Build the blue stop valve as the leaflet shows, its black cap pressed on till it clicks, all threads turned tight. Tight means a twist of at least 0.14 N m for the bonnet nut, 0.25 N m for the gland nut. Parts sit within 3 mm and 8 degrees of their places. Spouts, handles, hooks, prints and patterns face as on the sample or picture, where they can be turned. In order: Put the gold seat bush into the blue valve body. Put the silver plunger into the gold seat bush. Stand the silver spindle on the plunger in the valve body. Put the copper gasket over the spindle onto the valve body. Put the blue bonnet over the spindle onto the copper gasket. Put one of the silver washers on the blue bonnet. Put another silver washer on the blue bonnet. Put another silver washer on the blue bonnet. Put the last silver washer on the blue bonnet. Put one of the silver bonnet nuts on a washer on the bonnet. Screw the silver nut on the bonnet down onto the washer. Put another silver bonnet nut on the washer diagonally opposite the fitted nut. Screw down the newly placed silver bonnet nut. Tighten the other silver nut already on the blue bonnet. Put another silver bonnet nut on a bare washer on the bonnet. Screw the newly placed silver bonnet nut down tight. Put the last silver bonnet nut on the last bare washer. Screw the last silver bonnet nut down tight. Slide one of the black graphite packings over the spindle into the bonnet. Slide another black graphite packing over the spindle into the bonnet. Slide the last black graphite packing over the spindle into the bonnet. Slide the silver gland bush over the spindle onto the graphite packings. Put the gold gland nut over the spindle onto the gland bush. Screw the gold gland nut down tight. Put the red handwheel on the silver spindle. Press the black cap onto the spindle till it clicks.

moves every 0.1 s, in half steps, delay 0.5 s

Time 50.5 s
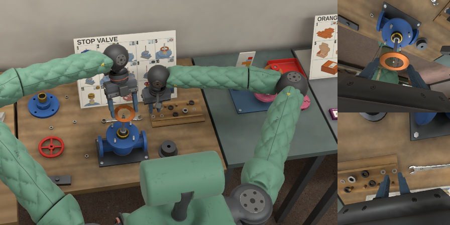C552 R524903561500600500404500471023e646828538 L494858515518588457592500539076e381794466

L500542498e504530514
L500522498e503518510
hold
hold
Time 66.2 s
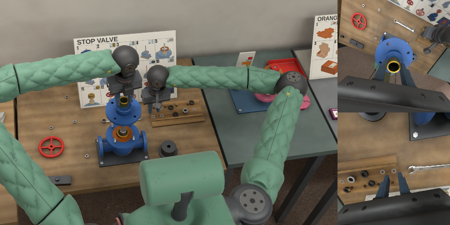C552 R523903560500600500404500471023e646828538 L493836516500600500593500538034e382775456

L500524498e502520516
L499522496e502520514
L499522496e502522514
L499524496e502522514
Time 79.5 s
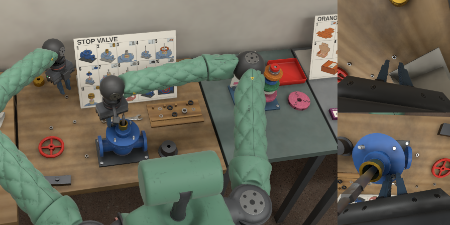C552 R482881524500600500411500455014e605816548 L429903581517598487563500578025e378820471

R502498498
hold
hold
R502484498
R502470500
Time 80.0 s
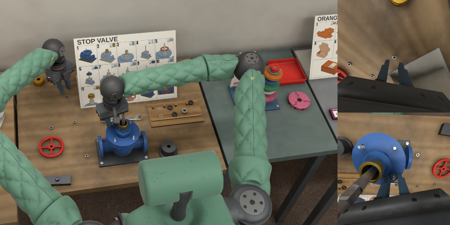C552 R482881524500600500411500455023e605816548 L429903581517598487563500578025e378820471

R509460505500502500500
R520462512500504500500
R535474520500508500500
R546490530500512500500e546502494
R562506544500512500500e563512492
R575514553500512500500e575520488
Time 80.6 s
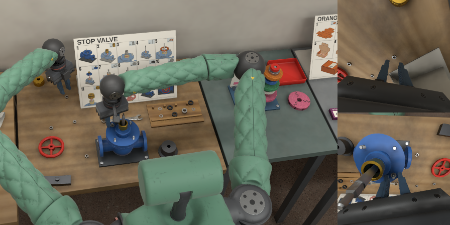C552 R482877524500600500411500455023e606813547 L429903581517598487563500578025e378820471

R589522561500512500500e587530485
R595528566500514500500e590530480
R598532570500514500500e588530477
R598536570500514500500
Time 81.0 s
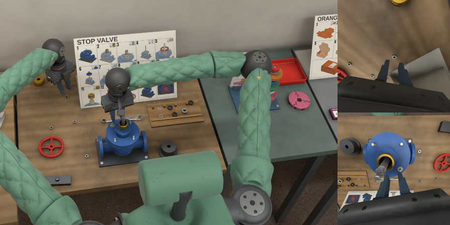C552 R489874529500600500408500461023e616812546 L430903581517598487563500578025e378820471

R591538565500514500500
R582540560500514500500
R569546550502514500500
R555550539502514500500e534526485
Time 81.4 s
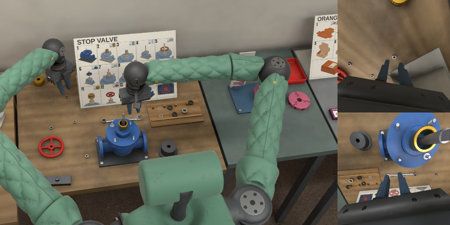C552 R509880544500600500404500471023e635817542 L430903581516598487563500578025e378820471

R540554527
R524550517500504500500
R511544507
R504534501
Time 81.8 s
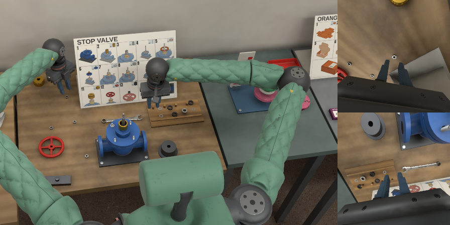C552 R525888556500600499402499479023e651823536 L430903581516598487563500578025e378820471

R500518498
hold
hold
hold
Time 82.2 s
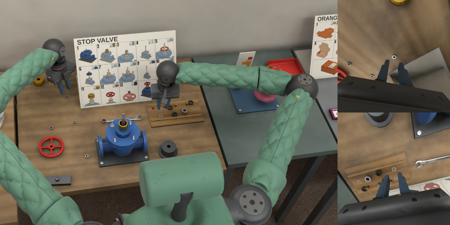C552 R533900562499600499401499485023e655828534 L430903581516598487563500578025e378821471

hold
hold
R496496499
hold
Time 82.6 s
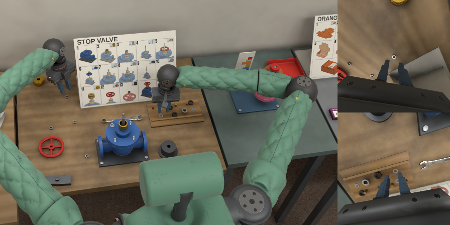C552 R533903562500600500401499485023e655829534 L430903581516598487563500578025e378821471

R498496496
hold
hold
hold
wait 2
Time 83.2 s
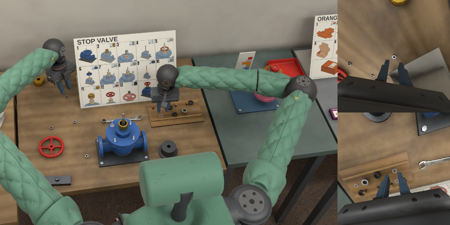C552 R532903562500600500401499485023e655829534 L430903581516598487563500578025e378821471

R500506498
R498516498
R496528499
R496532497
R498528496
R500518498
hold
